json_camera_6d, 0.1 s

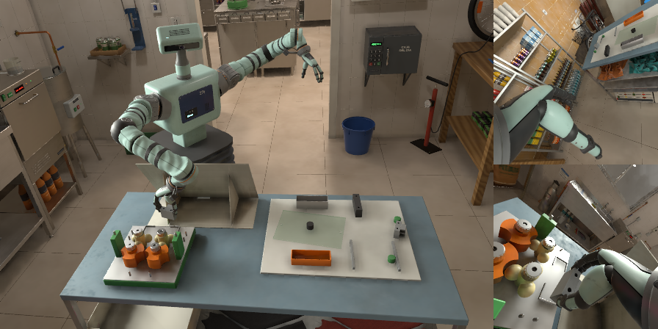R -279 159 1403, 8 85 53, -90 -16 40, 48, tips 13 7 105, 20 67 105, 6 68 105. L 301 -403 1875, 9 85 52, -68 -33 65, 81, tips 13 10 103, 18 -89 104, 3 -89 105. Base. Camera 1003, -9 -85 -53
{"right": {"position": [-0.279, 0.159, 1.403], "rotation": [-0.426, 0.509, -0.748, -0.901, -0.163, 0.402], "gripper": 0.048, "thumb": [0.013, 0.007, 0.105], "index": [0.020, 0.067, 0.105], "middle": [0.006, 0.068, 0.105]}, "left": {"position": [0.301, -0.403, 1.875], "rotation": [-0.727, 0.413, -0.549, -0.681, -0.333, 0.652], "gripper": 0.081, "thumb": [0.013, 0.010, 0.103], "index": [0.018, -0.089, 0.104], "middle": [0.003, -0.089, 0.105]}, "base": [0.000, 0.000, 0.000]}

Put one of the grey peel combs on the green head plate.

{"right": {"position": [-0.301, 0.159, 1.405], "rotation": [-0.561, 0.478, -0.676, -0.824, -0.241, 0.513], "gripper": 0.033, "thumb": [0.015, 0.037, 0.099], "index": [0.019, 0.051, 0.103], "middle": [0.006, 0.055, 0.101]}, "left": {"position": [0.302, -0.403, 1.875], "rotation": [-0.727, 0.413, -0.549, -0.682, -0.335, 0.651], "gripper": 0.081, "thumb": [0.013, 0.010, 0.103], "index": [0.018, -0.089, 0.104], "middle": [0.003, -0.089, 0.105]}, "base": [0.000, 0.000, 0.000]}
